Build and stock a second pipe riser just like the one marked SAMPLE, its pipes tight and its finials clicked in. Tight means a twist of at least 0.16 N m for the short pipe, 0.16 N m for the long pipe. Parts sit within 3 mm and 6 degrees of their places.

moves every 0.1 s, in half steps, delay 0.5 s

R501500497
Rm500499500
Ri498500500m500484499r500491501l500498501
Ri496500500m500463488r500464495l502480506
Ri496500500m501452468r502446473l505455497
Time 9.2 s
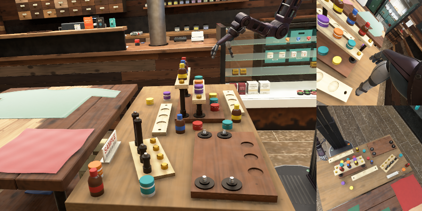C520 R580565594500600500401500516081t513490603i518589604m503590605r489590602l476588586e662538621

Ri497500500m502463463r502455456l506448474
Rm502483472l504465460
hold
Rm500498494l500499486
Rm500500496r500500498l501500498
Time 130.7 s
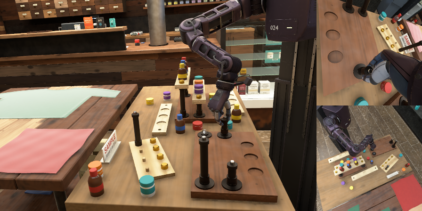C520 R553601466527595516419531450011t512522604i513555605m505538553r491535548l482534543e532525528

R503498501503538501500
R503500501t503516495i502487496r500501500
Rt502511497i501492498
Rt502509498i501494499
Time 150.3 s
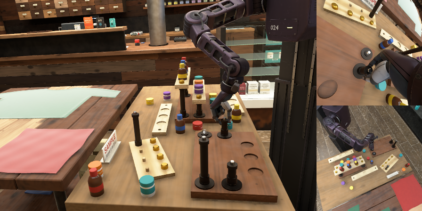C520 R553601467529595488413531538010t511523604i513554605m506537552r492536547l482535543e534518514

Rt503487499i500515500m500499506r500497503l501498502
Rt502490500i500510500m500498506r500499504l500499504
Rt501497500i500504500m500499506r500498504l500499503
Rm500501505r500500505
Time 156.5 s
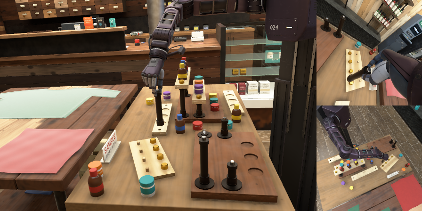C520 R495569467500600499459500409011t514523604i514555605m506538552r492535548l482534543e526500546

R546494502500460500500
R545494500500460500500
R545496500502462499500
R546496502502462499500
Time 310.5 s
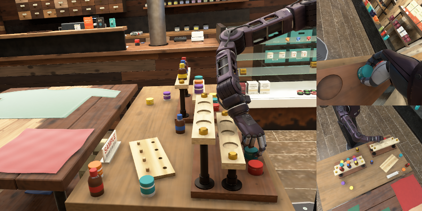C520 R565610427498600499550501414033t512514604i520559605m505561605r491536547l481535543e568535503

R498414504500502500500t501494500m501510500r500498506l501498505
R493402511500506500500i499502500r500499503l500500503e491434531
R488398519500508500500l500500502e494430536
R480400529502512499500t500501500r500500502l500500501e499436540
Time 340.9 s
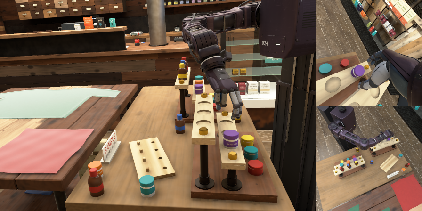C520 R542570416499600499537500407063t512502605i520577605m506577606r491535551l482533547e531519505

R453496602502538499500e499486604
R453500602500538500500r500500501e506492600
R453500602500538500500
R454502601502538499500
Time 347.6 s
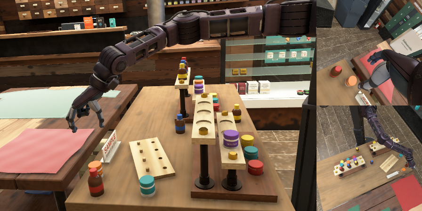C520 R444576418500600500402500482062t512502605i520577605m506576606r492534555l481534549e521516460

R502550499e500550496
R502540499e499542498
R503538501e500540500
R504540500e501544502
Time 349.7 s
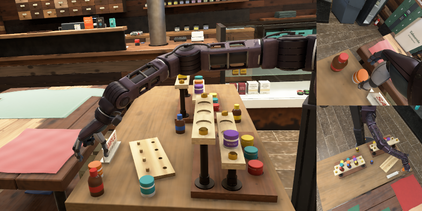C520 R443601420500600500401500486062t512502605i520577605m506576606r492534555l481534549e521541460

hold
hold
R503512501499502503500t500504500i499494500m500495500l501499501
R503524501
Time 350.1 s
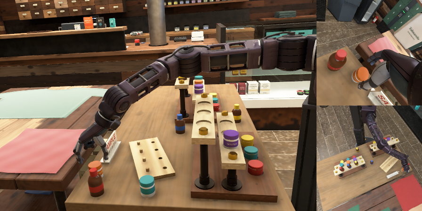C520 R442605422501600500400501490062t512502605i520577605m506576606r492534555l481534549e521542459

R502528499
R502520499t500503500i500495500m500495500
R503512498t500504500i500495500m500495500
Ri500495500m500495500
R503498501t500504500i500495500m500494500
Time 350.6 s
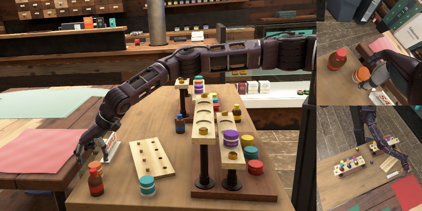C520 R442606422500600500400500491061t512502605i520576605m506576606r492534555l482533549e521543459

Rt500504500i500495500m500494500
Rt500504500i500495500m500494500
Rt500504500i500495500m500494500
Rt500504500i500495500m500496500
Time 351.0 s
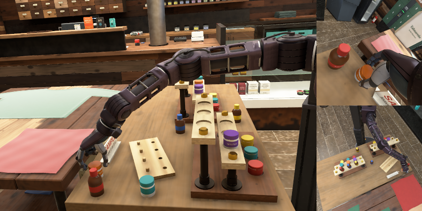C520 R442611422499600500400499491048t512507605i520568605m506568606r492534555l482533550e521545458

Rt500499500i500495500m500499499
Rt500502500i501500500m500497499
Rt501509499i500498499m500494498r500500499l500500499
Rt501517498i499495499m500492498r500500497l500500498
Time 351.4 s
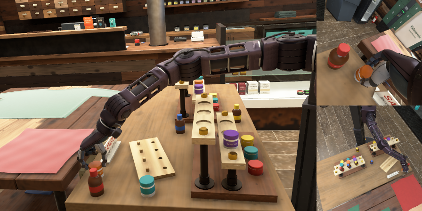C520 R442610422499600500400499491039t512511605i520563605m506562606r492534555l482533550e521545458

R503484498t501521496i499492498m499491497
R505460497i499492498m499490497l501500498
R509434495500496500500t501520496i499490498m499489497r500500498l501501498
R512418493500492500500r500500498
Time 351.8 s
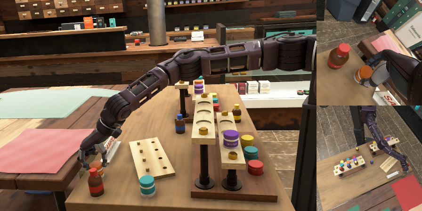C520 R442610422499600500400499491037t512510605i520559605m506560606r492534555l482533550e521545458

R518410484500488500500r500500498l500500498
R526408477500482500500
R532414468500474500500m500489496r500500498l500500498
R537424465500470500500e507474519
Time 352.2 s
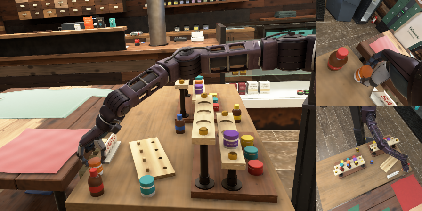C520 R442605421499600500400499491034t513513605i520559605m505560606r492534553l482533548e521543459

R542436462500468500500
R547444462500466500500r500501498l500501498
R548452461499464498500
R548460461502462499500
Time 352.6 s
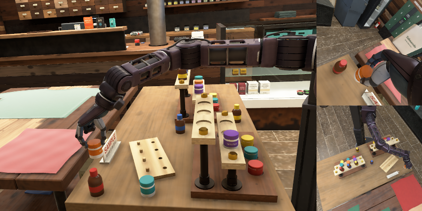C520 R446587418499600500402499480034t513513605i520559605m505560606r492534551l482533546e522537465

R550464459500460500500
R553470460500460500500r500501499l500501500
R552474463499462498500
R553480465499462498500
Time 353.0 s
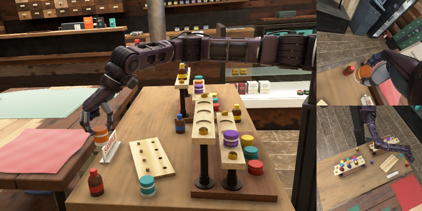C520 R454574410499600500409499458034t513513605i520559605m505560606r492535549l482534544e523533469

R555482464500462500500
R556484465500460500500
R557484467500460500500
R558488469500460500500
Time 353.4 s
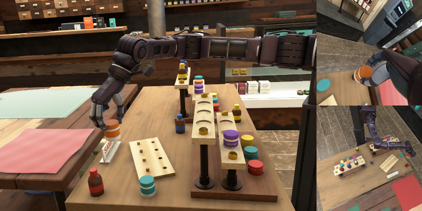C520 R465568402499600500425499434034t513513605i520559605m505560606r492535547l482535543e524532470

R558492469500460500500
R558492471501460497500e500494496
R559494473501462497500e499492494
R559494473500460500500t500520496e500496496
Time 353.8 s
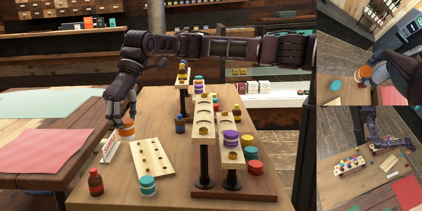C520 R476564395499600499446499416034t513513605i520559605m505560606r492536547l482535543e524532470

R560494475500460500500e499500494
R561494477500460500500e497500492
R562496478500460500500e497494488
R563496480500460500500e497496488
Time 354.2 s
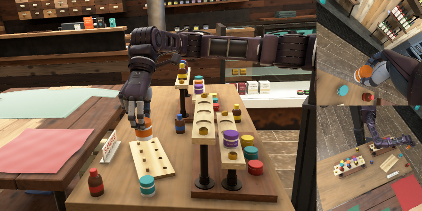C520 R487563389499600500472500404034t513513605i520559605m505560606r492536547l482535543e523531469

R564494482499462498500
R562496483499462498500
R563496484500460500500
R563496484500460500500
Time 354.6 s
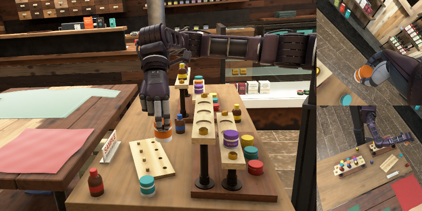C520 R500562384499600499501499400034t512513605i520559605m505560606r492536547l482535543e523531468

R567496487500460500500
R565496488500460500500
R566496489502460499500
R567496491502460499500
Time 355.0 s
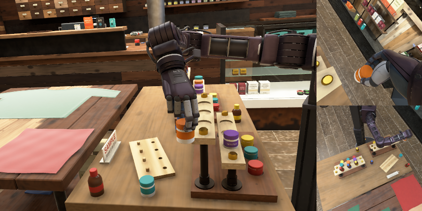C520 R511561381499600499525499403034t512513605i520559605m505560606r492536547l482535543e522530465

R567496491500462500500e497494476
R567496494500462500500e498490478
R563496496500464500500
R557496497500468500500
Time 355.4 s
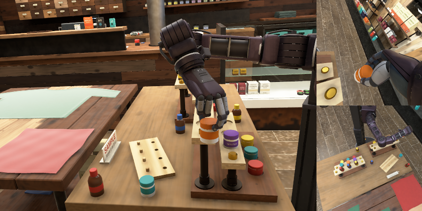C520 R525561378499600499555499417034t512513605i520559605m505560606r492536547l482535543e521530461

R548496498499472498500
R539498499499478498500
R525498499500486500500
R512498500
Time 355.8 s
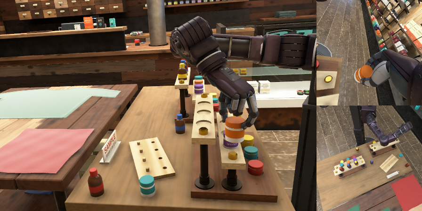C520 R539560376500600499576500435034t512513605i520559605m505560606r492536547l482535543e521528455

hold
hold
hold
hold
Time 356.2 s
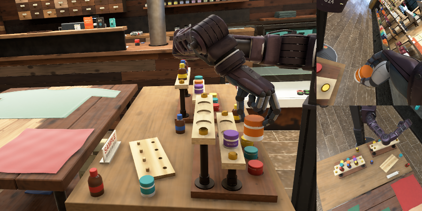C520 R547560376500600498586499449034t512513605i520559605m505560606r492536547l482535543e520528451

B500501497
B500503489
B499506477
R504498500 B499509465
B499511455
B500514445
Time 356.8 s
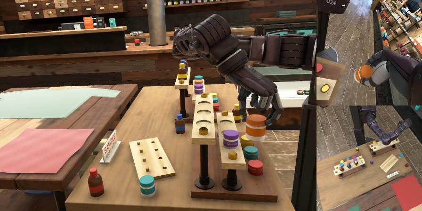C520 R548560376500600499587499451034t512513605i520559605m505560606r492536547l482535543e520528450

B500516437
B499518431
B499519427
B499519424
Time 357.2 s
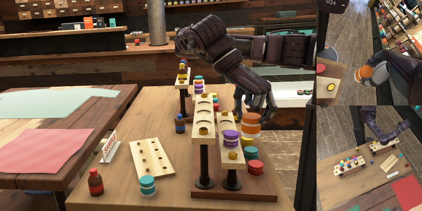C520 R547560381500600499584499446034t512513605i520559605m505560606r492536547l482535543e524528456

B500519424
Rt502520496i498490497m501490497 B500519425
B499518429
B499517434
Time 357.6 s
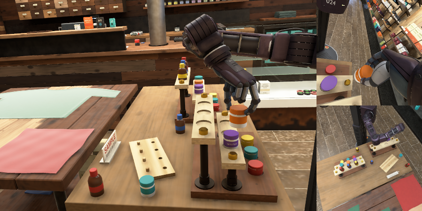C520 R544560395500600499572499431034t512513605i520559605m505560606r492536547l482535543e535528474

B500515441
B500513449
B499510460
B499507471
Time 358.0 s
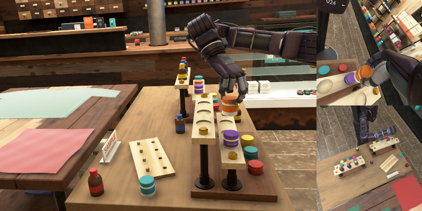C520 R544560413499600499554499416034t512513605i520559605m505560606r492536547l482535543e553528491

B500504483
hold
hold
hold
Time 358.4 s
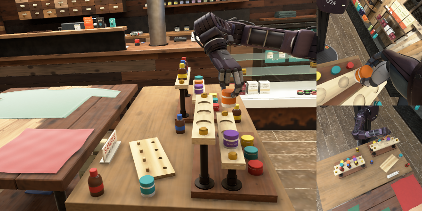C520 R547559427499600499538499408034t512513605i520558605m506560606r492536547l482535543e570528502

hold
R502516496
R502536496
R501556494500498500500
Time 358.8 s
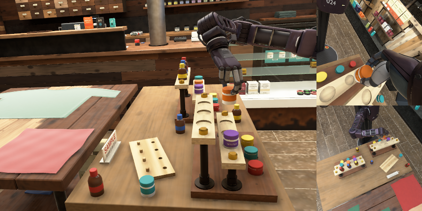C520 R548559431499600499533499405034t512513605i520558605m506560606r492536547l482535543e576528505

R501568494
R500570493500498500500
R501564494500498500500
R501550494
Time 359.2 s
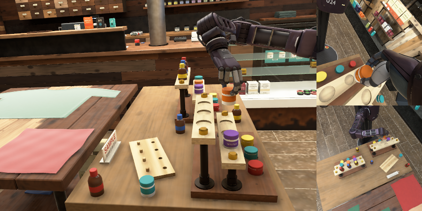C520 R548561431499600499533499406034t512513605i520558605m506560606r492536547l482535543e576528505

R502534496
R502518499
hold
hold
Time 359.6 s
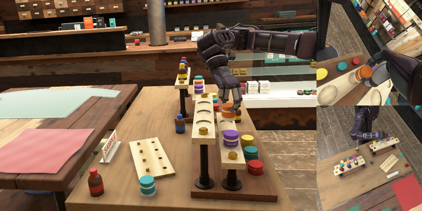C520 R548572430499600499534499406034t512513605i520558605m506560606r492536547l482535543e575534505

hold
hold
hold
R501500497
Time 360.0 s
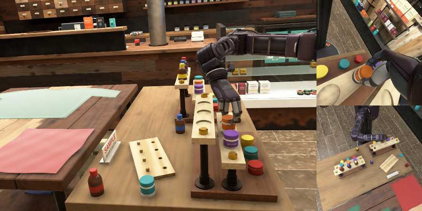C520 R548582430499600499535499406034t512513605i520558605m506560606r492536547l482535543e575537505

R501504497
R501506497
R502508499t503520496i499491498m499490497e503494501
R502506499
R502506499
R502506499
R502508499
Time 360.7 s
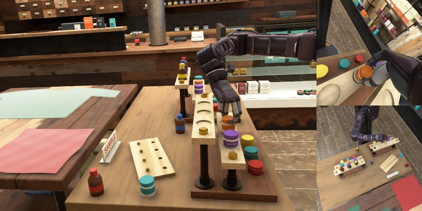C520 R548582430499600499535499406034t512513605i520558605m506560606r492536547l482535543e575537505

hold
hold
hold
Rt500510499i500495499m500495499
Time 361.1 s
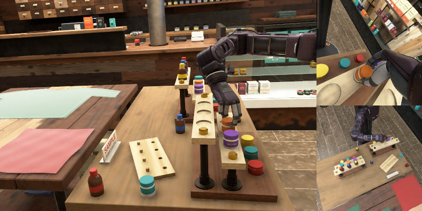C520 R547584430499600499535499406034t513513605i520559605m505560606r492536547l482535543e575537505

R501502497t499500500i500499500m500499500
Rt500498500i500502500m500502500
R502496499t500496500i500505500m500504500
R502476499t500491500i500513500m500514500r500500501l500500501
R501452497500502500500t500487499i500517500m500518499r500497503l500498504
R496432493500506500500t500493500i500513500m500513499r500498505l500499503
R486420490500512500500t500498500r500499503l501498504
R474428485500520500500m500500499r500500502l500500502
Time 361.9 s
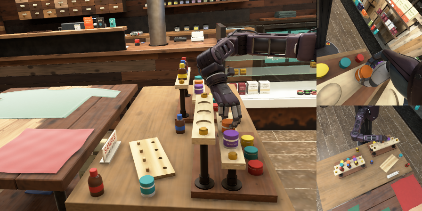C520 R547585430499600499535499406037t513511605i520559605m505560606r492536547l482535543e575537505

R464440480500528500500m500499500r500500502
R457456477500534500500l500500501
R454466475500538500500r500500502l500500501e489470483
R454478475500538500500t500501500r500500503l501499502e489474483
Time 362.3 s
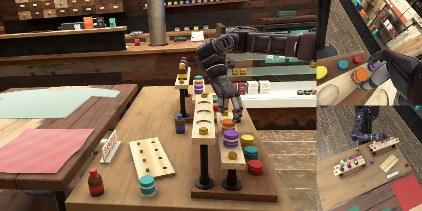C520 R547579430499600499533499406060t513501605i520573606m505575606r492534549l482534545e575534505

R454486475501538502500r500500502l500500501
R454494475501538502500l501499501
R454496475500538500500l500500501
R454500475500538500500
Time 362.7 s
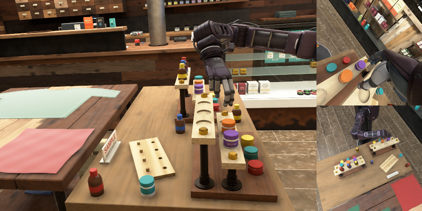C520 R540564426499600499515499401063t513501605i520577606m505577605r492534553l482534548e573529502

R454504475501538502500
R454506475501538502500
R454506475498538501500
R452510476500538500500
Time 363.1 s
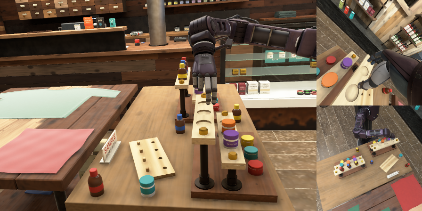C520 R530561421499600500487500401062t513502605i520577606m505577605r492534555l482533549e570525497

R454512475501538502500e482488464
R455516476501538502500e484484463
R455516476499538503500
R455520476501538502500
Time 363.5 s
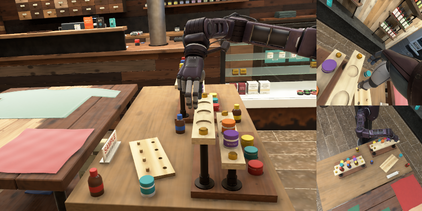C520 R520561416500600500461500408062t513502605i520577606m505577605r492534555l482533550e566523492

R454524475500538500500
R454528475500538500500
R455532476501538502500
R457538477501536502500
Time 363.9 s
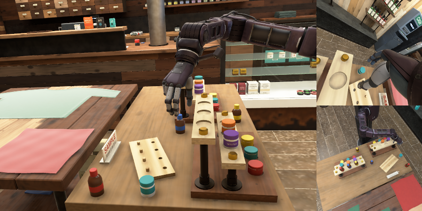C520 R511564412500600500440500420062t513502605i520577606m505577605r492534555l482533550e562520484

R457544477501534502500
R460554478500534500500
R464564480500532500500e486532440
R469576484501526502500e489538444
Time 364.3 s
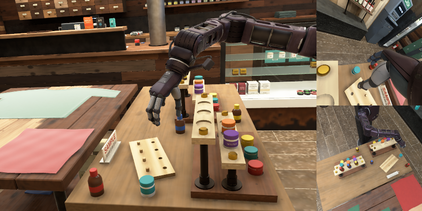C520 R499569406500600500418500442062t513502605i520577606m505576605r492534555l482533550e558520474

R473582486501522502500
R484582489501516502500
R491576494501510502500
R496564498
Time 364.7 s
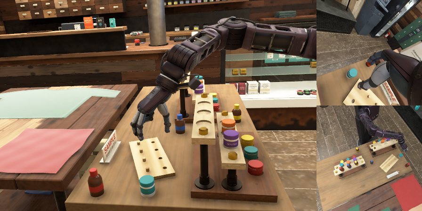C520 R490578402500600500407500464062t513502605i520577606m505576605r492534555l482533550e555525462

R499548498500502500500
R503528498
hold
hold
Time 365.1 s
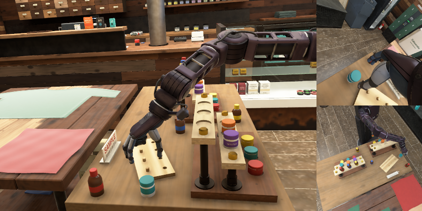C520 R484594399500600500402500480062t513502605i520577606m505576605r492534555l482533550e553534451

R502498499
hold
hold
R503514498t500503500i500496500m500495500
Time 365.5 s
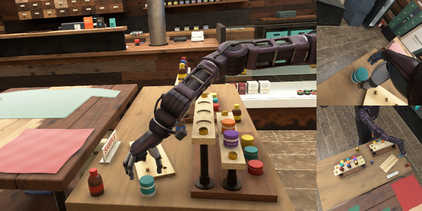C520 R483604398500600500402500482062t513502605i520577606m505576605r492534555l482533550e553541448

R503526498
R502528499t500503500i500496500m500495500
R502522499t499503500i500496500m500495500
Rt499503500i500496500m500495500
R502502499499500503500t500503500i500496500m500495500
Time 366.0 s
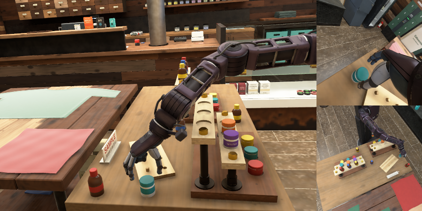C520 R483605399500600500402500482062t513502605i520577606m505576605r492534555l482533550e553541448

Rt500503500i500495500m500495500
Rt500503500i500495500m500495500
Rt500503500i500495500m500495500
Rt500504500i500495500m500495500
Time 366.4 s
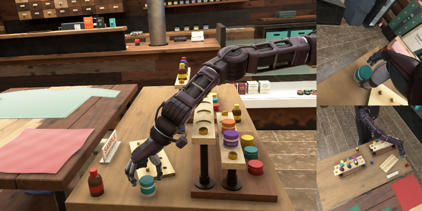C520 R484610398500600500402501482054t513505605i520572606m505571605r492534555l482533550e553544447

Rt500504500i500494500m500495500
Rt500504500i500494500m500495500
Rt500499500i500494500m500500499
Rt500501500i500499500m500499500
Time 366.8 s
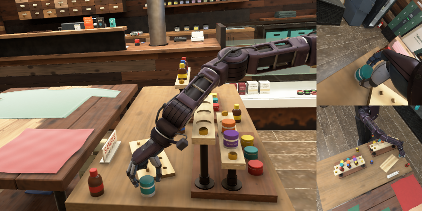C520 R483611398499600500402499482044t513509605i520567606m505565605r492534555l482533550e553545447

Rt500509499i499497499m500496499l500500499
Rt501517497i499495498m500492498r500500498l501500498
Rt501516498m500493498
Ri499493499m500492498r500500497l501500498
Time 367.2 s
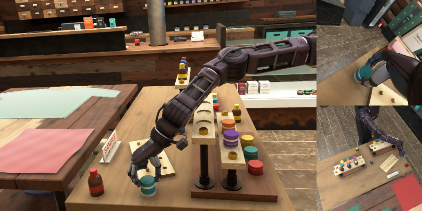C520 R483610398499600500402499482037t513511605i520560606m505560606r492534555l482533550e553545447

Rl500500498
Rr500500498
R503498501r500500498l500500498
hold
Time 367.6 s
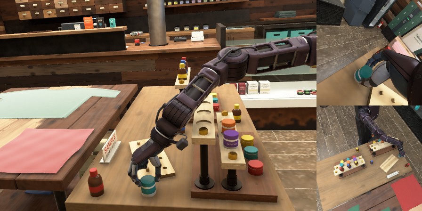C520 R483610398499600500402499482035t513512605i520559605m505560606r492534555l482533549e553545447

Rr500500498l500501498
hold
Rr500500498l500501498
R502486499e500484500
R503460501
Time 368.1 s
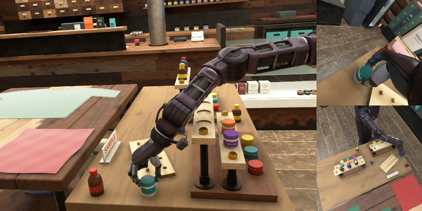C520 R483610399499600500402499482035t513512605i520559606m506559606r492533551l482533547e553544447

R506432506500496500500t501516497m499492497r499501499l500501499
R510414513500494500500
R514404522500488500500i500492498m499491497
R517402532500482500500t501518497i499491498m500490497r500501499
R524406542500476500500t501520496i499490497m500490496e513446570
